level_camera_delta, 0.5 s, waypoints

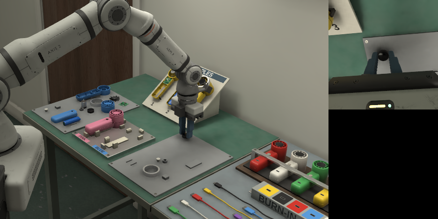R 97 917 1634, 0 100 0, 67 0 -74, 24. Base. Camera 942, 1 45 89, 100 -2 0

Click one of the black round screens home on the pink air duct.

R326444555500500500496 B500500500
